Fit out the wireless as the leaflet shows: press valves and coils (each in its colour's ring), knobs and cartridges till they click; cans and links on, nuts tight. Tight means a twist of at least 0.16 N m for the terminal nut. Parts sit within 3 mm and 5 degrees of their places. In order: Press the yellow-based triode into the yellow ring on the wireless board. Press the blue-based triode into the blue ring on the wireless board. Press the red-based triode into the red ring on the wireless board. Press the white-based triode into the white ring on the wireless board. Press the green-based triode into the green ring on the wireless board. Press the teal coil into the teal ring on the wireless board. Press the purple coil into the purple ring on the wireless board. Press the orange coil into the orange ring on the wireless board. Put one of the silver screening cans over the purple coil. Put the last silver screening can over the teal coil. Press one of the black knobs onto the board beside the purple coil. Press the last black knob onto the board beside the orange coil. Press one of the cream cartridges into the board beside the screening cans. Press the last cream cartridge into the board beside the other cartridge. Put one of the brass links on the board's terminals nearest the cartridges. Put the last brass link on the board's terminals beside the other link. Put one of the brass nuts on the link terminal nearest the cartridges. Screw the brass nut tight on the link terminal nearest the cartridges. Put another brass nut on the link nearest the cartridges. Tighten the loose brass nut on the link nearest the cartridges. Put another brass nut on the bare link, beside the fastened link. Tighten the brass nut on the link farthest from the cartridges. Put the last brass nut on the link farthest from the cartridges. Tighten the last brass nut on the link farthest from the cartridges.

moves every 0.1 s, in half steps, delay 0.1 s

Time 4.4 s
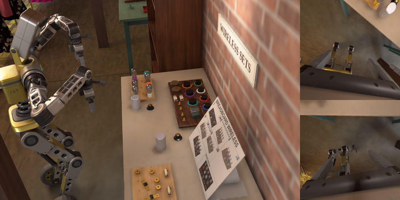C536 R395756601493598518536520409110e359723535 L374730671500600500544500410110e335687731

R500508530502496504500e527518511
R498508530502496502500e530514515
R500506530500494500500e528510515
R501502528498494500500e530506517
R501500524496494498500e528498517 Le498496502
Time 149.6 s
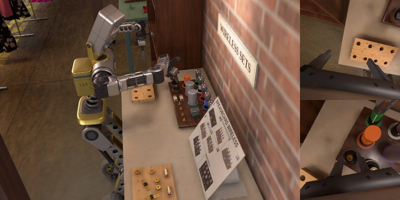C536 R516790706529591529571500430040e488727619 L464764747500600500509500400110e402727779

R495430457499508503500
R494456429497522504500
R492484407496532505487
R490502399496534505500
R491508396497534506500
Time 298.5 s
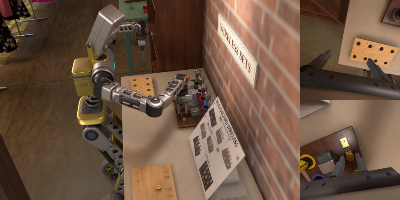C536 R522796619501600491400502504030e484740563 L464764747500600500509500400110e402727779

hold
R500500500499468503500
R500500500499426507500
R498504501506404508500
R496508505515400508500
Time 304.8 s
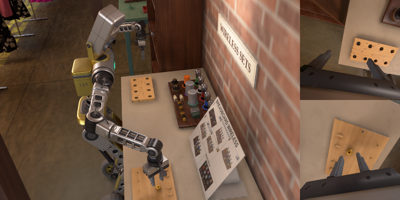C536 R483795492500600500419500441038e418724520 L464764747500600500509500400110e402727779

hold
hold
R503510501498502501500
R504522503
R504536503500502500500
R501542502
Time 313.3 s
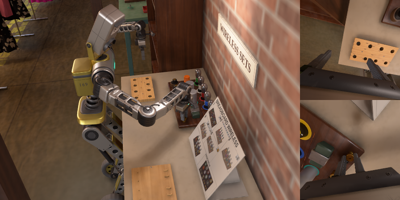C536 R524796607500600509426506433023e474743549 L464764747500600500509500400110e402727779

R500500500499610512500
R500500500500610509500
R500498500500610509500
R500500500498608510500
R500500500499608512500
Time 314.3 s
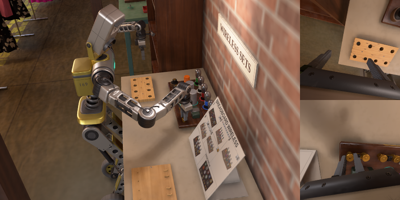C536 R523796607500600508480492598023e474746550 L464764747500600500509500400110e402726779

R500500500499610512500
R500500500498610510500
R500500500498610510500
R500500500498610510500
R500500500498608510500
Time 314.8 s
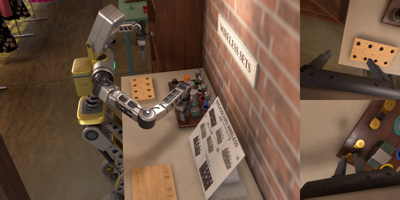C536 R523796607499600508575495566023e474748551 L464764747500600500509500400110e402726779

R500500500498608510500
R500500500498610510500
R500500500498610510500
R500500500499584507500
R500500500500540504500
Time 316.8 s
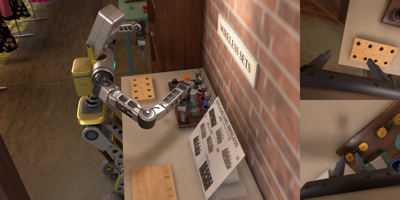C536 R524796607500600508514492599030e474747550 L464764747500600500509500400110e402726779

R500500500502382490500
R500498500502382490500
R500498500502384490500e504486498
R500500500502384490500
R500500500502384490500
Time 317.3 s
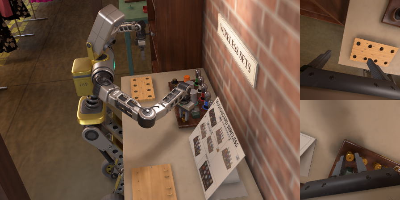C536 R523796607500600509417495555030e474744549 L464764747500600500509500400110e402727779

R500500500502382490500
R500500500501382488500
R500500500501384488500
R500500500502384490500
R500500500500382491500
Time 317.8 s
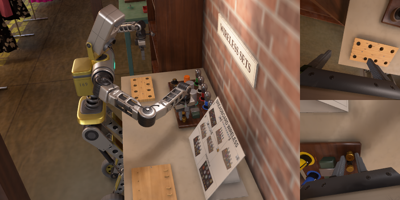C536 R523796607500600509414504449030e474743549 L464764747500600500509500400110e402727779

R500500500500382491500
R500500500502384490500
R500500500502384490500
R500500500502390490500
R500500500502432495500
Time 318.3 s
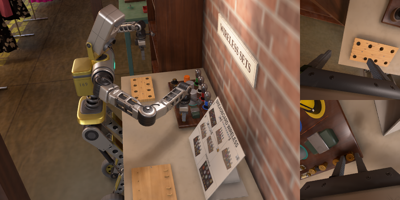C536 R523796607499600509508509401030e475742549 L464764747500600500509500400110e402727779

R502500499499478498489
hold
R500500500500500500500
hold
R500500500500508500500
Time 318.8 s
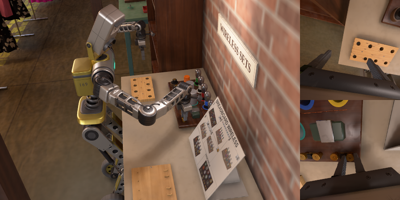C536 R524796607499600509528509404023e475742549 L464764747500600500509500400110e402727779

R500500500500550504495
R498500501500594509500
R498500501498614510500
R498500501498616510500
R498500501499616512500e499498498
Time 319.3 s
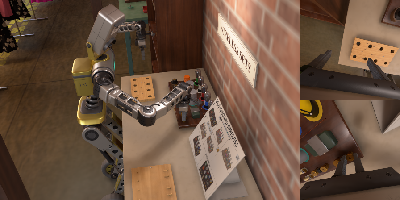C536 R524796607499600509449507415023e475743549 L464764747500600500509500400110e402727779

R498500501499618512500
R500500500498618510500
R500500500498616510500
R501500502500618509500
R501500502500618509500
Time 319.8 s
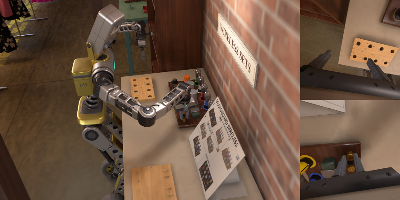C536 R524796607500600509400500498023e474744549 L464764747500600500509500400110e402727779

R501500502501616511500
R501500502499616512500
R500500500499618512500
R500500500500618509500
R500500500498618510500
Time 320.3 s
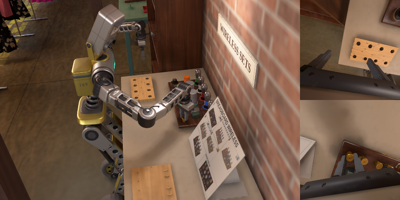C536 R523796607500600509465492593023e474746550 L464764747500600500509500400110e402727779

R500500500499618512500
R502500499498618510500
R502500499498616510500
R502500499498616510500
R500500500498618510500
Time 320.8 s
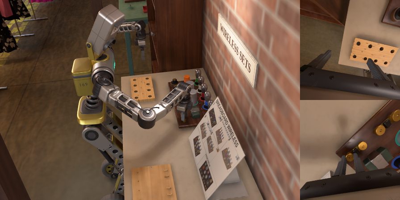C536 R523796607499600508561494579023e474748551 L464764747500600500509500400110e402727779

R500500500498618510500
R500500500498618510500e501502502
R500500500498618510500
R500500500498608510500
R500500500499566507500
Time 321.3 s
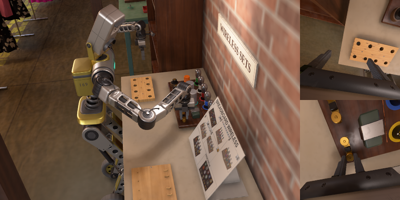C536 R524796607500600508598502480023e474750551 L464764747500600500509500400110e402727779

R500500500502524504500
hold
R500500500500500500500
hold
R500500500500500500510
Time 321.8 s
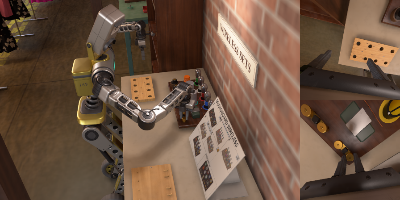C536 R524796607499600508592504461022e474750551 L464764747500600500509500400110e402727779

R500500500500500500508
R500500500500492500500
R500500500500450496500
R500500500501406493500
R500500500502386490500
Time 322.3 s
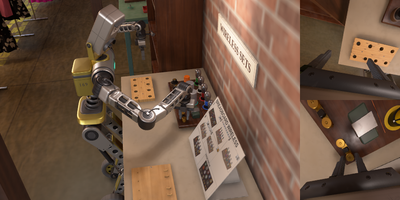C536 R524796607499600508600501497030e474749551 L464764747500600500509500400110e402727779

R500500500502382490500
R500500500502382490500
R502500499501384488500
R499500498501384488500
R500500500502384490500
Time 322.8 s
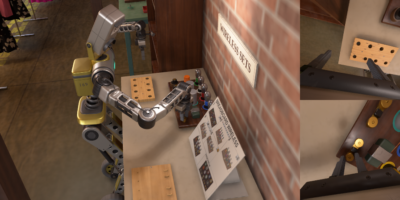C536 R524796607500600508546493588030e474747550 L464764747500600500509500400110e402727779

R500500500502382490500
R500500500502382490500
R500500500502384490500
R500500500502384490500
R500500500501382488500
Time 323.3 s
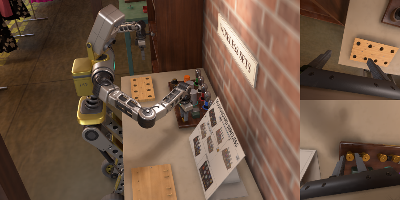C536 R524796607499600509440492580030e474745550 L464764747500600500509500400110e402727779

R500500500501382488500
R500500500502384490500
R500500500502384490500
R500500500502382490500
R500500500500382491500
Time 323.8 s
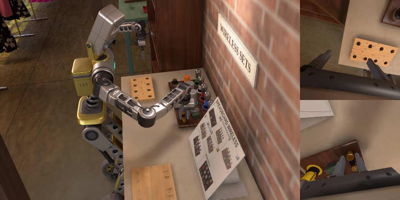C536 R523796607499600510402501480030e474744549 L464764747500600500509500400110e402727779

R500500500502384490500
R500500500502384490500
R500500500502382490500
R500500500502382490500
R500500500501384488500e502490499
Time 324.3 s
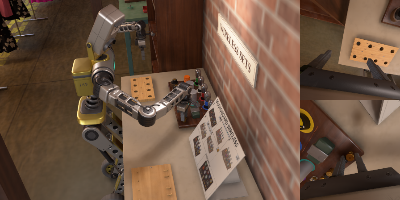C536 R524796607499600509475509403030e475743549 L464764747500600500509500400110e402727779

R500500500500392491500
R500500500500432496500
R500500500501476497489
hold
hold
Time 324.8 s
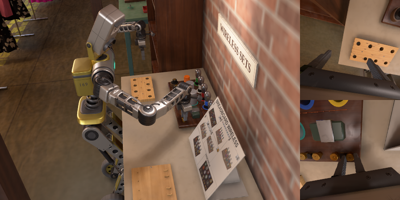C536 R524796607499600509528509404023e475741549 L464764747500600500509500400110e402727779

hold
R500500500499508503495
R500500500500550504500
R500500500499594507500
R500500500498614510500
R500500500499618512500
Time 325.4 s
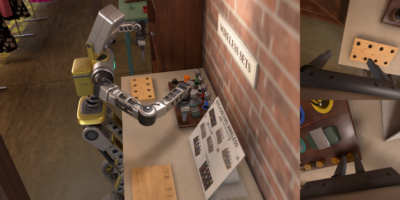C536 R524796607499600509480509402023e475742549 L464764747500600500509500400110e402727779

R500500500498618510500
R500500500498616510500
R500500500498616510500
R500500500498618510500
R500500500498618510500e500500500
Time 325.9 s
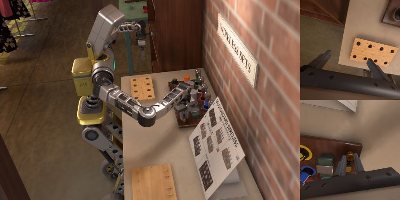C536 R524796607499600509403502476023e474744549 L464764747500600500509500400110e402727779

R500500500500616509500
R500500500500616509500
R500500500499618512500
R500500500499618512500
R500500500498618510500
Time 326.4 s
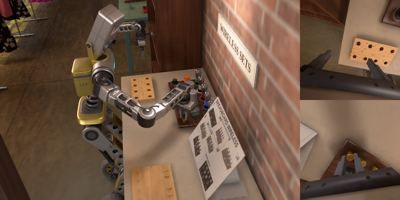C536 R523796607500600509436493577023e474745550 L464764747500600500509500400110e402727779

R500500500498618510500
R500500500499618512500
R500500500500616509500
R500500500498616510500
R500500500498618510500
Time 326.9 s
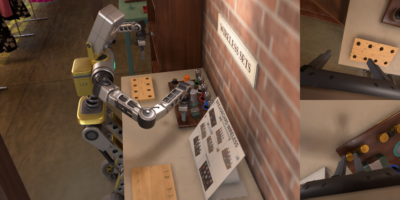C536 R523796607500600508542492591023e474748550 L464764747500600500509500400110e402727779

R500500500498618510500
R500500500498616510500e501502502
R500500500499618512500
R500500500499618512500
R500500500498608510500
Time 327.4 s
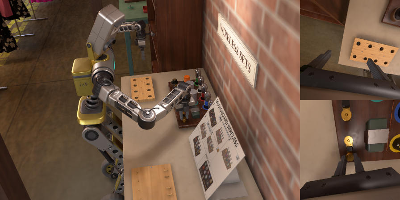C536 R524796607499600508599502490023e474749551 L464764747500600500509500400110e402727779

R500502500499568507500
hold
hold
R500500500500500500500
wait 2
R500500500500500500510
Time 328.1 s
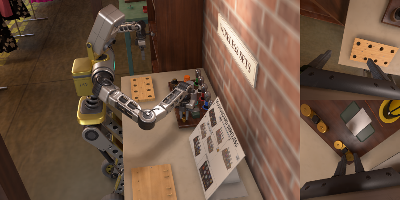C536 R524796607499600508592504461022e474750552 L464764747500600500509500400110e402727779

R500500500500500500508
hold
hold
R500500500500492500500
R500500500500452496500
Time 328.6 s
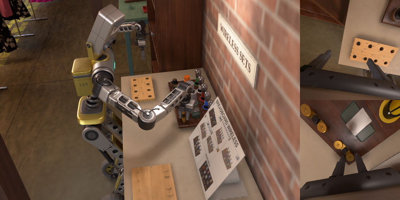C536 R524796607499600508593504463030e474750552 L464764747500600500509500400110e402727779

R500500500503410492500
R500500500503392492500
R500500500502390490500
R500500500502388490500
R500500500502388490500
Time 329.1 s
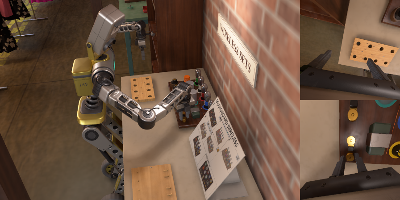C536 R523796607499600508576495565030e474748551 L464764747500600500509500400110e402727779

R502500499502390490500
R500500500502388490500
R500500500502388490500
R500500500501388488500
R500500500501390488500
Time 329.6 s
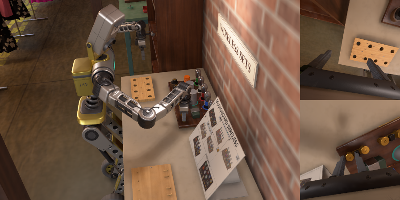C536 R524796607500600509490491599030e474746550 L464764747500600500509500400110e402727779

R500500500500390491500
R500500500500388491500
R500500500502388490500
R500500500502388490500
R500500500502388490500
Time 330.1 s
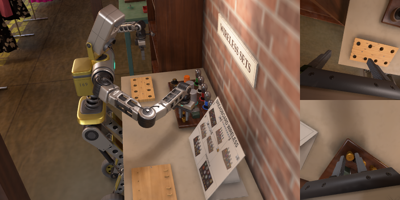C536 R524796607500600509408497539030e474745549 L464764747500600500509500400110e402727779

R500500500502388490500
R500500500500388491500
R500500500500390491500
R500500500500390491500
R500500500502388490500
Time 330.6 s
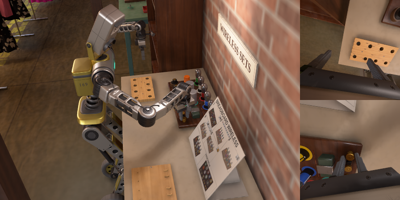C536 R524796607499600509428506431030e475743549 L464764747500600500509500400110e402727779

R500500500503396492500
R500500500500436496500
R500500500499478498489
hold
hold
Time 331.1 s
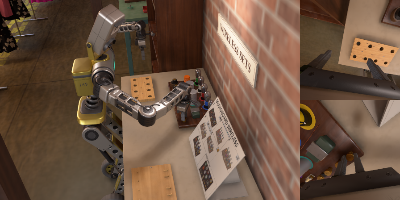C536 R524796607499600509461508408023e475743549 L464764747500600500509500400110e402727779

hold
R500500500501508502496
R500500500500544504500e503494501
R500500500499582507500
R500500500499600507500
R500500500498604510500
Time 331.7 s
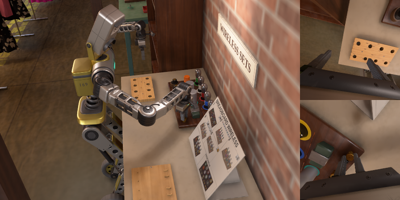C536 R524796607500600509420505440023e474742549 L464764747500600500509500400110e402727779

R500500500498604510500
R500500500498604510500
R500500500500604509500
R500500500500604509500
R500500500498604510500
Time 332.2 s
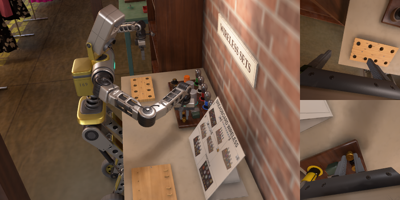C536 R523796607500600509406497535023e474744549 L464764747500600500509500400110e402727779

R500500500498596510500
R500500500500560504500
R500500500501520502510
R500500500500502500507
hold
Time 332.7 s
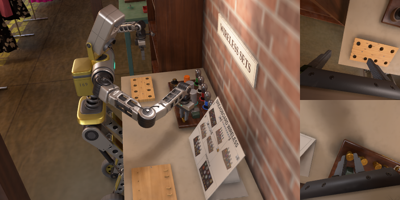C536 R524796607500600509432493573033e474745549 L464764747500600500509500400110e402727779

R500500500500500500500
R500500500500494500500
R500500500501456497500
R500500500501418493500
R500500500500402491500
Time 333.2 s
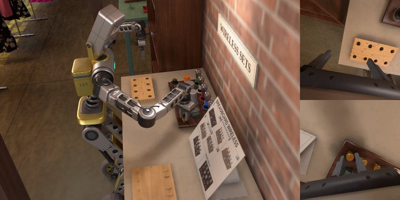C536 R524796607500600509417495555030e474744549 L464764747500600500509500400110e402727779

R500500500500398491500
R500500500503396492500
R500502500501398493500
R503506496492398493500
R506508494484404495500
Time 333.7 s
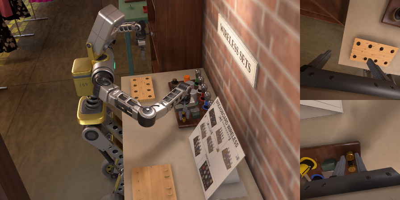C536 R524797607499600508407502462030e475743550 L464764747500600500509500400110e402727779

R505506497487440498500
R502502499
hold
hold
R500500500500500500484
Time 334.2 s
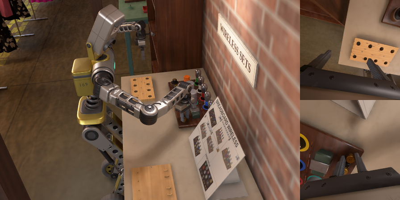C536 R524798606499600501427500432030e477743552 L464764747500600500509500400110e402727779

hold
hold
hold
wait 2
R500500500499504498500
R500500500499524498500
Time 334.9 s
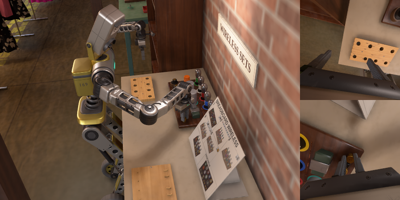C536 R524798606500600500424500434022e477743552 L464764747500600500509500400110e402727779

R499500498500546500500
R499500498500556500500
R499500498500558500500
R497500499500558500500
R497500499500558500500
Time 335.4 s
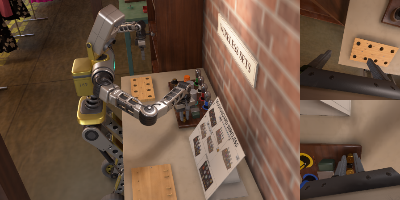C536 R524798606500600500403500476022e476744551 L464764747500600500509500400110e402727779

R497500499500558500500
R497500499500556500500
R498500501500544500500
R500500500500500500500
hold
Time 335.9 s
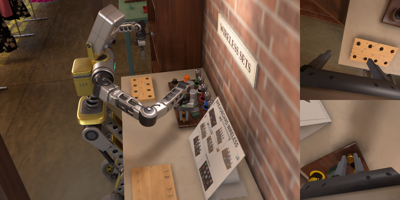C536 R523798606500600500400500509022e476744551 L464764747500600500509500400110e402727779

hold
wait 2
R500500500500498500512
hold
hold
R500500500500498500500
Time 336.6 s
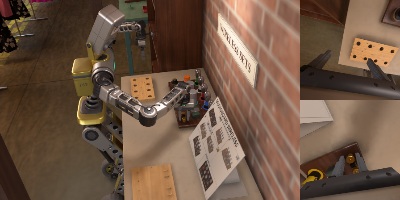C536 R523798606500600500400500508034e476744551 L464764747500600500509500400110e402727779

hold
R500490500
R500474500500500500540
R490454489500490500540
R473438474500472500540
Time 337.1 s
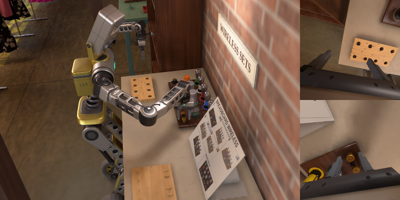C536 R523792605500600500400500505074e475742550 L464764747500600500509500400110e402727779

R453438455500450500536
R439450440500430500500
R432458432499420503500
R430460431499416503500
R429462429501416502500
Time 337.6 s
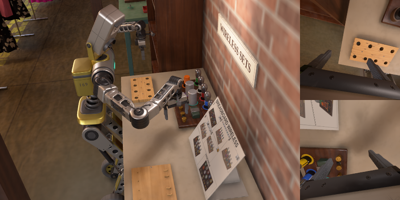C536 R508779591500600500413500450110e461735534 L464764747500600500509500400110e402727779

R429462429501416502500
R429462429498416501500
R430462431498418501500
R434466435501424502500
R442470442501432502500
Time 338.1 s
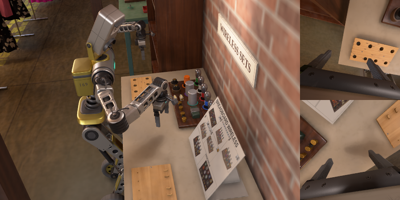C536 R487768570500600500481501402110e435727522 L464764747500600500509500400110e402727779

R456476455498446501500
R472484472498466501500
R485492485501482502500
hold
hold
